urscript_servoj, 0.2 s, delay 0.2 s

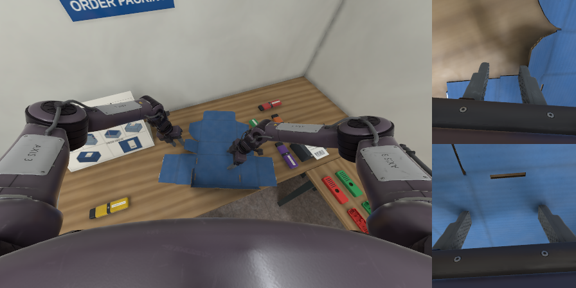R joints 69 26 -114 70 -34 11 47, 500 -68 18, 1 43 -90, -100 2 0, 90. L joints 77 26 -119 54 -46 21 -55, 574 200 51, 0 -25 -97, -2 -97 25, 39. Torso joints 760. Base. Head 0 57. Camera 124 2 757, 54 0 -84, 0 -100 0
servoj([1.2080, 0.4570, -1.9983, 1.2145, -0.5891, 0.1893, 0.8192]) # right
rq_move(47) # right
servoj([1.3394, 0.4536, -2.0695, 0.9446, -0.8067, 0.3653, -0.9593]) # left
rq_move(165) # left
set_torso([0.760])
set_base([0.000, 0.000, 0.0000])
set_head([0.0011, 1.0016])

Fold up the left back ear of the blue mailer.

servoj([1.1920, 0.4489, -2.0028, 1.2031, -0.5778, 0.1847, 0.8163]) # right
rq_move(46) # right
servoj([1.3880, 0.3857, -2.0477, 1.0116, -0.8833, 0.2848, -0.8741]) # left
rq_move(163) # left
set_torso([0.759])
set_base([0.000, 0.000, -0.0009])
